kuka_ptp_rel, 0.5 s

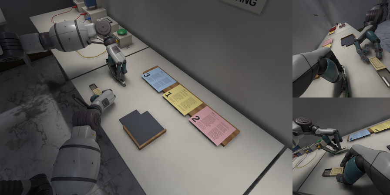R joints 26 17 -49 108 6 -36 82, 542 200 800, 6 84 -55, 100 -7 -1, 15, tips 22 34 153, 23 83 155, 9 54 85. L joints 53 40 -35 80 92 -79 -62, 686 242 822, -12 -13 -98, -17 98 -11, 0, tips 21 -47 154, 25 -64 155, 9 -54 85. Torso joints 512. Base. Camera 366 -424 1453, 41 53 -75, 79 -61 0

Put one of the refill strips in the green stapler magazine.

R: PTP_REL {A1 0.06, A2 0.04, A3 0.01, A4 -0.04, A5 0.11, A6 0.02, A7 0.00}
R: GRIP(0.0)
L: PTP_REL {A1 3.08, A2 -2.14, A3 -1.70, A4 -5.67, A5 1.65, A6 -5.58, A7 1.57}
L: GRIP(0.2)
